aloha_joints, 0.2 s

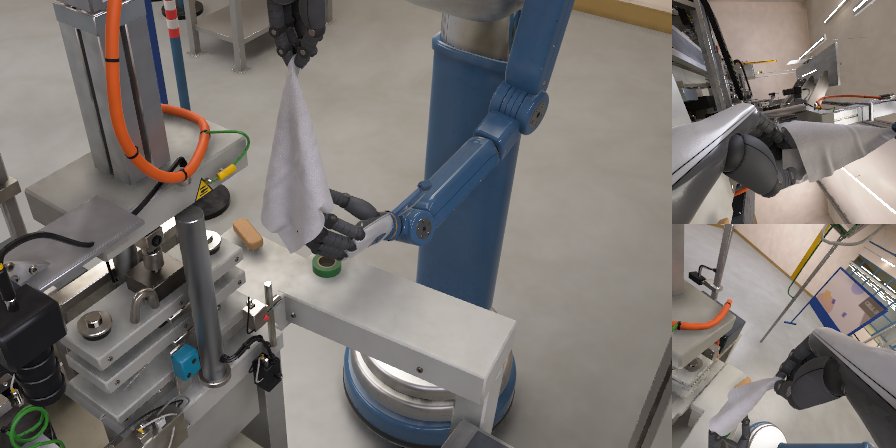R joints 113 -3 -110 70 103 -115 154, 729 57 488, -1 -4 -100, 1 -100 4, 0, tips 24 64 174, 29 81 178, 6 69 177, -18 70 173, -39 73 155. L joints -1 -4 -4 80 154 -39 -46, 721 67 179, 41 -74 53, -88 -48 1, 25, tips 22 -43 176, 30 -90 178, 6 -90 178, -18 -91 173, -39 -93 155. Torso joints 880. Camera 1650 828 1087, -62 -47 -63, -60 80 -1
[-0.021, -0.076, -0.070, 1.391, 2.690, -0.682, -0.801, 0.19, 0.022, -0.043, 0.176, 0.030, -0.090, 0.178, 0.006, -0.090, 0.178, -0.018, -0.091, 0.173, -0.039, -0.093, 0.155, 1.978, -0.060, -1.917, 1.227, 1.805, -2.013, 2.693, 0.00, 0.024, 0.064, 0.174, 0.029, 0.081, 0.178, 0.006, 0.069, 0.177, -0.018, 0.070, 0.173, -0.039, 0.073, 0.155, 0.880]

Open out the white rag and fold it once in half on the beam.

[-0.021, -0.076, -0.070, 1.393, 2.690, -0.680, -0.801, 0.19, 0.021, -0.043, 0.176, 0.030, -0.089, 0.178, 0.006, -0.090, 0.178, -0.018, -0.090, 0.173, -0.039, -0.093, 0.155, 1.978, -0.060, -1.917, 1.227, 1.805, -2.013, 2.693, 0.00, 0.025, 0.089, 0.162, 0.029, 0.061, 0.171, 0.006, 0.063, 0.173, -0.018, 0.070, 0.173, -0.039, 0.073, 0.155, 0.880]
